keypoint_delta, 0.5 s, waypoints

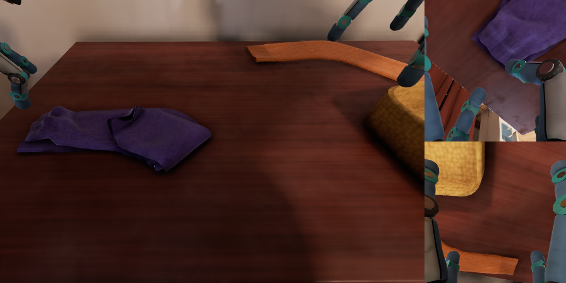R 222 101 227, 1 100 0, -89 1 46, 126, tips 0 -73 123, 73 0 123, 0 72 123, -73 0 123. L -280 165 200, 1 100 1, 99 -1 11, 33, tips 0 23 123, 81 0 119, 0 -24 123, -81 0 119. Base. Head 0 51. Camera 987, 0 78 63, 100 0 0

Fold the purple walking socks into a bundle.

R499500500501500501501500501t500501500i500500500m500500500r501500500 L507546502495501499504501500i500500500m500500500r500500500 B500500500
